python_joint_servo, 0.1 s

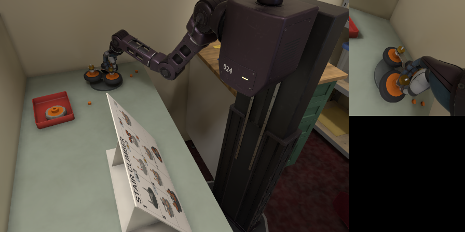R joints 1 31 69 78 3 -71 12, 198 -679 106, 0 1 -100, 15 -99 -1, 25, tips 9 21 104, 20 59 105, 5 59 105, -8 33 50, -18 33 46. Torso joints 797. Base. Camera 629 371 746, -47 -60 -65, -80 61 2
arm.servo_j([0.011, 0.536, 1.206, 1.363, 0.046, -1.245, 0.218])
arm.gripper.move(0.025)
arm.move_thumb(0.009, 0.021, 0.104)
arm.move_index(0.020, 0.059, 0.105)
arm.move_middle(0.005, 0.059, 0.105)
arm.move_ring(-0.008, 0.033, 0.050)
arm.move_little(-0.018, 0.033, 0.046)
torso.move(0.797)
base.move(0.000, 0.000, 0.000)

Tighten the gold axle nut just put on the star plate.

arm.servo_j([-0.170, 0.637, 1.231, 1.237, 0.593, -1.184, -0.371])
arm.move_thumb(0.010, 0.021, 0.104)
arm.move_index(0.020, 0.058, 0.104)
arm.move_little(-0.017, 0.033, 0.046)
